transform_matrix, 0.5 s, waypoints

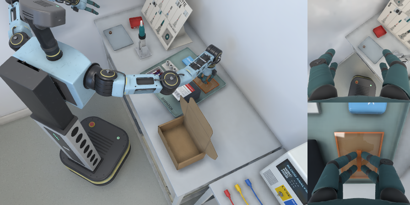R 514 -568 30, 0 0 -100, 89 -45 0, 7, tips 19 -11 130, 19 13 131, -19 12 130, -19 -11 130. L 462 161 291, 59 12 -80, 20 -98 0, 108, tips 19 62 131, 19 -62 131, -19 -62 131, -19 62 131. Base. Camera -368 -699 1174, 45 24 -86, 47 -88 0
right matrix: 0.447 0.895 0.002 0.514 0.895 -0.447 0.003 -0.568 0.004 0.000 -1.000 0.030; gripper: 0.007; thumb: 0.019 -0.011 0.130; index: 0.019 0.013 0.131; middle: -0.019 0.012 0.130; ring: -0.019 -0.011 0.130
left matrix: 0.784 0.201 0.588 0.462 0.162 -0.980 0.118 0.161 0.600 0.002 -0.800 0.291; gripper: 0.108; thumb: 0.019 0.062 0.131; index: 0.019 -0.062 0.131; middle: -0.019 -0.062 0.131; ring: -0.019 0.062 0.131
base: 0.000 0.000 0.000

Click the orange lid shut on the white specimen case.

right matrix: 0.446 0.895 -0.011 0.513 0.895 -0.446 -0.003 -0.565 -0.007 -0.009 -1.000 0.074; gripper: 0.000; thumb: 0.019 -0.003 0.127; index: 0.019 0.000 0.125; middle: -0.019 0.001 0.126; ring: -0.019 0.002 0.125
left matrix: 0.783 0.201 0.588 0.462 0.162 -0.980 0.118 0.160 0.600 0.003 -0.800 0.291; thumb: 0.019 0.062 0.132; index: 0.019 -0.063 0.132; middle: -0.019 -0.063 0.131
